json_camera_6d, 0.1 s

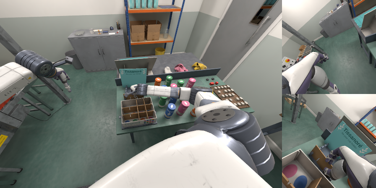R -58 8 800, -5 56 83, -41 -76 50, 16, tips 15 31 124, 24 63 125, 6 62 125, -10 40 66, -21 39 60. L -433 -59 559, 0 65 76, 53 64 -55, 96, tips 15 12 123, 21 -106 124, 4 -106 125, -13 -107 122, -28 -104 102. Base. Camera 736, 0 -65 -76
{"right": {"position": [-0.058, 0.008, 0.800], "rotation": [-0.909, 0.317, -0.272, -0.415, -0.763, 0.495], "gripper": 0.016, "thumb": [0.015, 0.031, 0.124], "index": [0.024, 0.063, 0.125], "middle": [0.006, 0.062, 0.125], "ring": [-0.010, 0.040, 0.066], "little": [-0.021, 0.039, 0.060]}, "left": {"position": [-0.433, -0.059, 0.559], "rotation": [0.846, -0.404, 0.347, 0.533, 0.642, -0.550], "gripper": 0.096, "thumb": [0.015, 0.012, 0.123], "index": [0.021, -0.106, 0.124], "middle": [0.004, -0.106, 0.125], "ring": [-0.013, -0.107, 0.122], "little": [-0.028, -0.104, 0.102]}, "base": [0.000, 0.000, 0.000]}

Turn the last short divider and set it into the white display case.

{"right": {"position": [-0.063, -0.006, 0.810], "rotation": [-0.967, 0.193, -0.164, -0.252, -0.808, 0.533], "gripper": 0.016, "thumb": [0.015, 0.031, 0.124], "index": [0.024, 0.063, 0.125], "middle": [0.006, 0.062, 0.125], "ring": [-0.010, 0.040, 0.066], "little": [-0.021, 0.039, 0.059]}, "left": {"position": [-0.433, -0.059, 0.559], "rotation": [0.846, -0.405, 0.347, 0.533, 0.642, -0.551], "gripper": 0.096, "thumb": [0.015, 0.012, 0.123], "index": [0.021, -0.106, 0.124], "middle": [0.004, -0.106, 0.125], "ring": [-0.013, -0.107, 0.122], "little": [-0.028, -0.104, 0.102]}, "base": [0.000, 0.000, 0.000]}
